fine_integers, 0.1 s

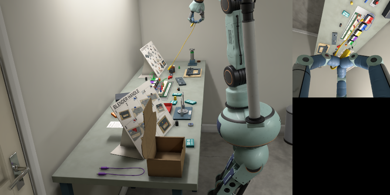R 237 -374 1398, 26 -38 -89, 95 -6 30, 1, tips 0 -11 133, 5 2 130, -8 5 134. Base. Camera 109 1599 1629, 22 -91 -34, -97 -21 -9
23748,-37441,139754,19949,17708,-844,110,0,-1057,13301,540,225,13033,-761,522,13358,0,0,0

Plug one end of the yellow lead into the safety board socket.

23827,-37491,139739,19957,17721,-831,0,0,-446,12829,137,23,12809,89,-34,12694,517,-2901,0
